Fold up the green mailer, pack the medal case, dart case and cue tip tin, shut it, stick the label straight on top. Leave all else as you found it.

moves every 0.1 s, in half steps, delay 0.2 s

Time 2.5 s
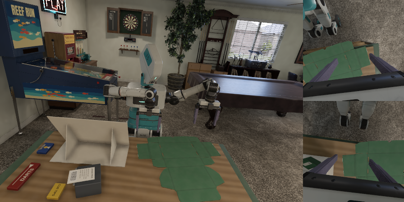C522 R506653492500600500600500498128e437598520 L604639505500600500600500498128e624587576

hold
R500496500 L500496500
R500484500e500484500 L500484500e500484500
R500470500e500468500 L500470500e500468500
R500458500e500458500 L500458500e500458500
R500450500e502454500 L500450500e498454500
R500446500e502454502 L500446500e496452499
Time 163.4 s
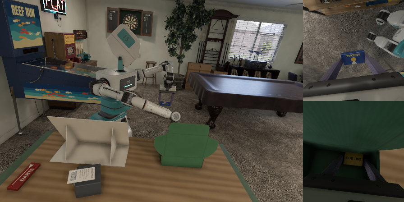C522 R546676449500588453400500500084e474597489 L542640583500596528400500500089e543569640

R500444500
R500424500
R498412502e490448499
R487402504502500500500e481434493
R473396508504498503500e464430483
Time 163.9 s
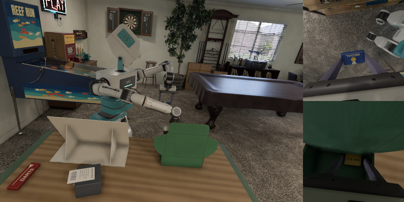C522 R546663449501588453400501500084e472587487 L542640583500596528400500500089e543569640

R452400512506496503500
R436408514506496503500
R423416514508496503500
R419420515510494503500
R418420513510494503500
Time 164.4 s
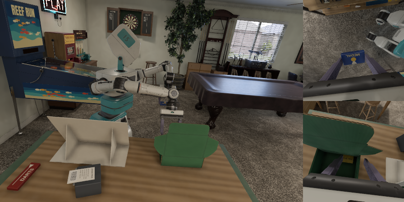C522 R536638451501590455400500497084e461571481 L542640583500596528400500500089e543569640

R418420513510494503500
R420420513510494503500
R420420513510496503500
R420420513510496503500
R424424512510494503500e438476496
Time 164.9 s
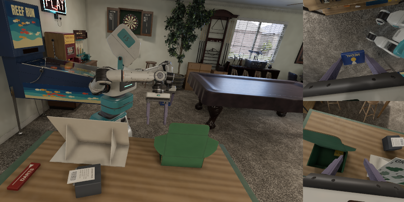C522 R514616455502593463400499491084e438560473 L542640583500596528400500500089e543569640

R453454508
hold
R500500500
hold
R500500500
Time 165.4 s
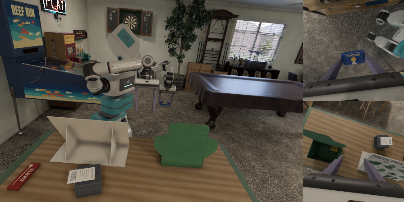C522 R499601458503595468401499487084e425555471 L541639583500596528400500500089e543569640

B500500492
B500500478
R498500498 B500500462
R496500497 L498498498 B500500449
R496500497 B500500439
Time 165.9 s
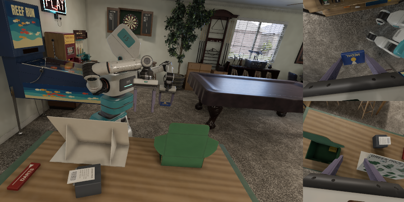C522 R496601456501595468401498490084e422555472 L541640580501596527400500503089e544569636

L498500498 B500500433
R498500500 B500500431
B500500433
B500500438
B500500448
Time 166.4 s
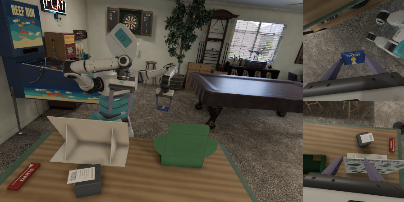C522 R458601443493595469401498516084e388555479 L534640551508596527404500529089e551569602

R502500500 B500500460
L502500500 B500500474
R504500501
R504500501 L502500502
hold
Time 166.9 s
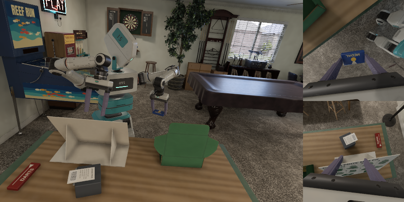C522 R434601440489595471405498531084e373555485 L526640536512596525410500543089e552569586

hold
L500498500
hold
hold
L500500500
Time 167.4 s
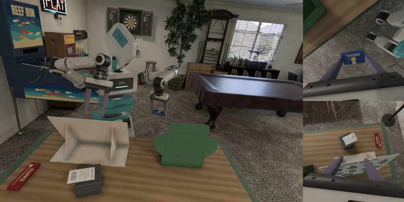C522 R435601441488595471405498531084e374555485 L527639536512596525410500543089e552569587

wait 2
R458500480504496499497
R414500460508492497500
R395500454510492497500
R397500454510492499500
R401498455510492499500
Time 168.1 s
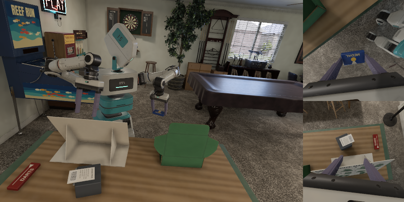C522 R423601435491596474404498527084e367558485 L527640536512596525410500543089e552569587

R399500454510492499500
R399504456510492497500e469516506
R399512456510492497500e475514505
R403524457508492499500
R407540459508492499500
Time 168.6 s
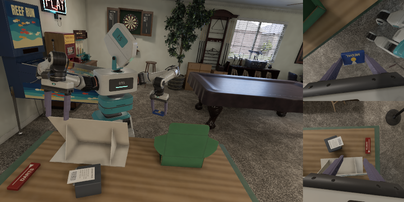C522 R395601423496599484402499519081e355565486 L527639536512596525410500543089e552569587

R412554462508492499500
R420566467508492499500
R427578472508492499500
R435586473506492499500
R445592476506494499500
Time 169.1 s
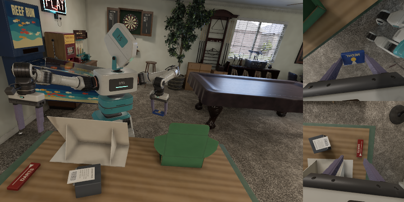C522 R371615413499600493401499511081e350573485 L527640536512596525410500543089e552569587

R456598482506496501500
R469604488504496501500
R481608493
R490610497500498498500
R498604500e492528497
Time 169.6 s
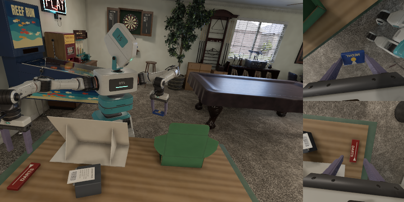C522 R358643408499600500400500506081e349583482 L527640536512596525410500543089e552569587

R500564500500500500500
hold
R502498500
hold
R500504498
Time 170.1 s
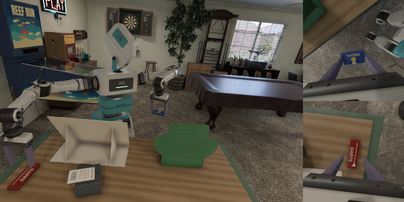C522 R358660408500600500400500505081e347589482 L527639536512596525410500543089e552569587

R499528496
R499552494
R499558496
R500550498
R500546500
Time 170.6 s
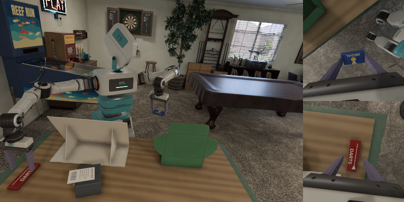C522 R358668407500600500400500505081e348591481 L527640536512596525410500543089e552569587

R500542500
R500526500
hold
hold
R498498500500500500460
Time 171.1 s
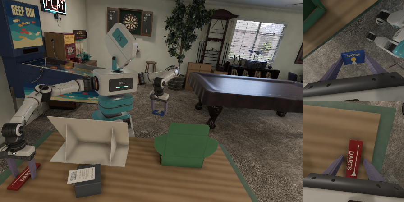C522 R358678407500600500400500505081e349595480 L527640536512596525410500543089e552569587

R498500500500500500460
R500500500500500500460
R500500500500500500460
R500500500500500500460
R500500500500500500490
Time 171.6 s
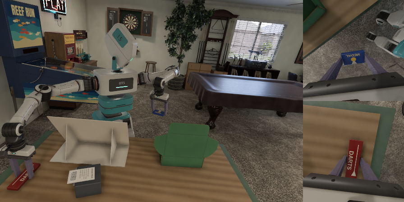C522 R358678407500600500400500505049e349595480 L527640536512596525410500543089e552569587

R500498500500500500490
R500482500500500500490
R500458502500498500500
R505424505500494500500
R509396507500488500500
R513382510500482500500
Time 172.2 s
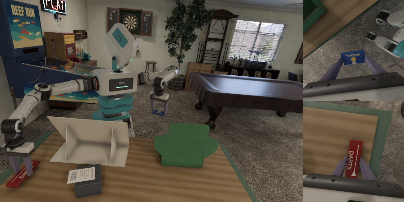C522 R358671407500600500400500504049e348594481 L527640536512596525410500543089e552569587

R516382514502476500500e501456508
R522384519502470500500
R527386522502466500500
R535390523502462500500
R545392524500458500500
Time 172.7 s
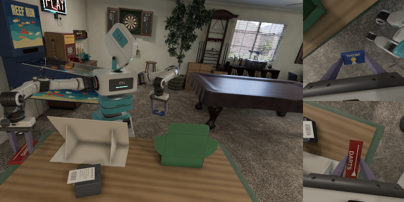C522 R362640411500600499402500482049e346583484 L527640536512596525410500543089e552569587

R553394527500454500500
R556398532502452500500
R564406535502452500500
R569416540500450500500
R574430550500446500500e519454513
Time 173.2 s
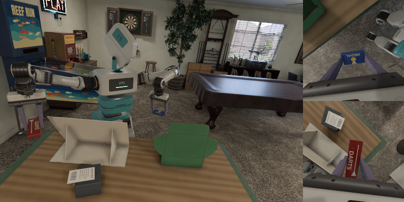C522 R377608419500600500420500439049e353571484 L527640536512596525410500543089e552569587

R575444558500446500500e511452520
R576462569500446500500e502466518
R577480575502444500500e496482512
R578494579502444498500e497490506
R582502584502446498500
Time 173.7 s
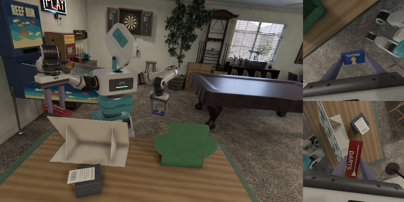C522 R396595434499600499457498410049e355562488 L527640536512596525410500543089e552569587

R584512584502446498500
R584522582502446498500
R584534578502448498500e519496492
R585542574502450498500e527494492
R586552570502452498500e534496486
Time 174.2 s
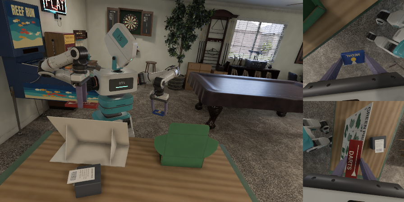C522 R421599458499600499513499401049e357560488 L527640536512596525410500543089e552569587

R584558566502454498500e541498483
R584562564502454498500e547500482
R579558561502458498500e550500485
R549536539502474498500
hold
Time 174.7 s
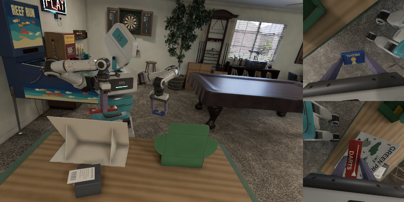C522 R441613475499600499551500414049e367559485 L527640536512596525410500543089e552569587

R502502500
hold
hold
hold
hold
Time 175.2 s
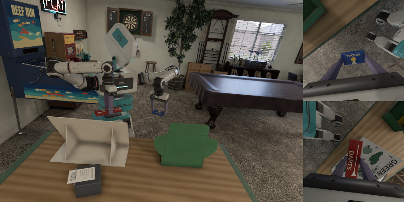C522 R445616478500600500557500418049e371559483 L527640536512596525410500543089e552569587

R500500498
hold
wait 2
B500500502
B500500509
B500500519
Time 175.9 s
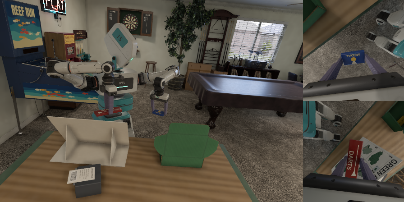C522 R445616478500600500557500418049e371559483 L527640536512596525410500543089e552569587

B500500529
R504500503 L502500502 B500500538
B500500546
B500500554
B500500561
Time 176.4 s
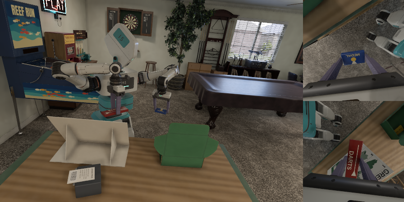C522 R459616481500600500567500425049e385559477 L533640548509596526405500532089e552569602

B500500567
L500498502 B500500572
R502498500 B500500576
B500500578
R500500500500498498500 L500500500 B500500579
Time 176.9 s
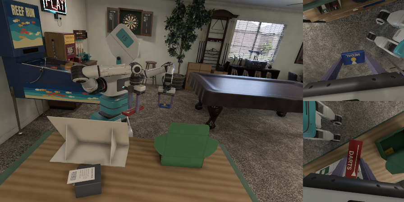C522 R484616490500600500582500443049e409559470 L540639574502596527400500509089e547569626

B500500579
B500500578
B500500576
B500500572
B500500567
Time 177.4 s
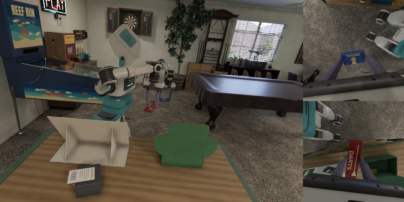C522 R512616511500600500596500471049e447559469 L541639607494596527402500479089e532569660

R498498500 B500500561
B500500554
B500500546
B500500537
B500500528
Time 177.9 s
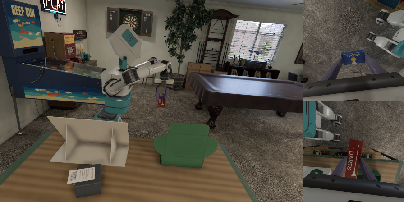C522 R529616533500600500600500494049e476559477 L534639633488596525410500456089e512569683

R500500498500502500500 L500500498 B500500519
B500500509
R498500498 L500500498 B503500502
B509500499
B517500500
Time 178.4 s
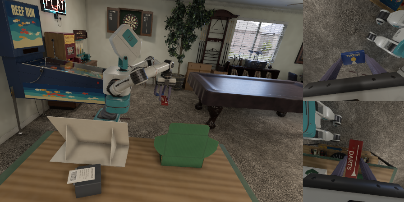C522 R533616541500600500600500501049e487559482 L531640641486596524414500450089e503569690

L504500501 B525500500
B533500500
B541500500
B547500500
B552500500
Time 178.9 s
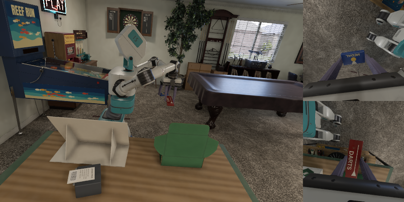C522 R546616541500600500600500501049e497559482 L544639641486596524414500450089e514569690

B557500500
B562500500
B566500500
B568500500
B569500500
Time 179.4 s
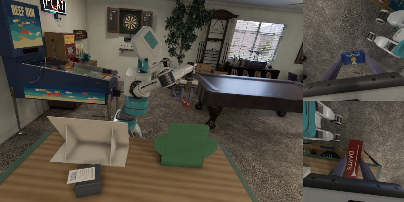C522 R577616541500600500600500501049e527559482 L575639641486596524414500450089e544569690

B569500500
B569500500
B568500500
B566500500
B563500500
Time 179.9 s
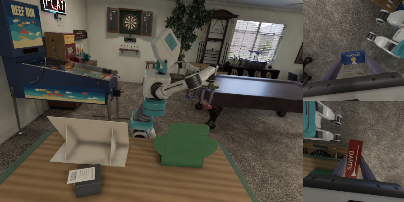C522 R615616541500600500600500501049e565559483 L613639642486596524414500450089e582569691

B559500500
B554500500
B548500499
B541500499
B534500500
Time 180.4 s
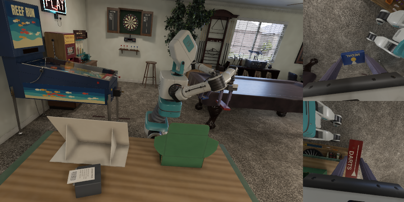C522 R648616542500600500600500501049e599559483 L646640642486596524414500450089e616569691

B527500501
B519500500
B511500500
B504500499
B501500496
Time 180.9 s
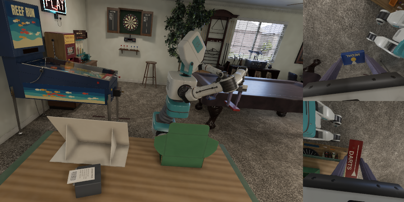C522 R664616542500600500600500501049e618559483 L662640642486596524414500450089e634569691

B500500489
B500500482
B500500476
R500498498 B500500469
L500500498 B500500463
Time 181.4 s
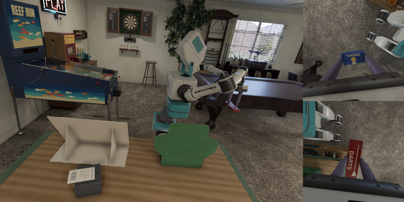C522 R662616538500600500600500496049e614559481 L664639638487596524412500453089e637569689

R498500498 B500500457
B501500451
B501500446
B500500441
B500500436
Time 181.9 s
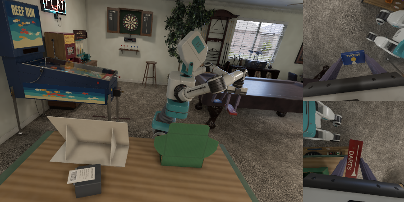C522 R651616522500600500598500480049e597559474 L670639620491596526405500468089e651569676

B500500432
B500500429
L500500498 B500500425
R498498500 B500500422
B500500420
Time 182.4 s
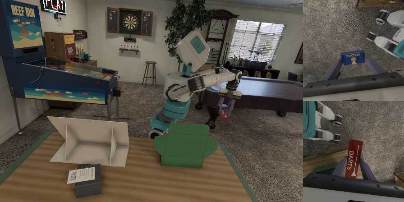C522 R630616501500600500590500456049e566559469 L673640592498596528400500493089e669569651

B500500419
B500500418
B500500417
B500500416
B500500417
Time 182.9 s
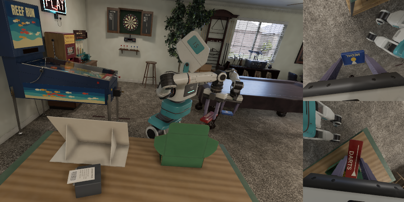C522 R598616484500600500572500431049e528559474 L667640557507596527403500524089e681569615

B500500419
B500500420
B500500422
B500500425
B500500428
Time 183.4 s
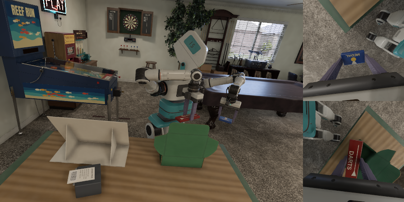C522 R562616478500600500547500412049e492559490 L650640526515596524415500553089e682569577

B500500432
B500500436
B500500441
B500500446
B500500451
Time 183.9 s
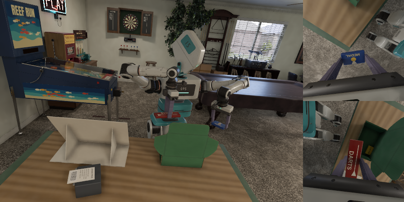C522 R532616482500600500522500402049e467559512 L630640505520596519432500573089e673569545

R502500500 L502500502 B500500456
B500500462
B500500469
B500500475
B500500482
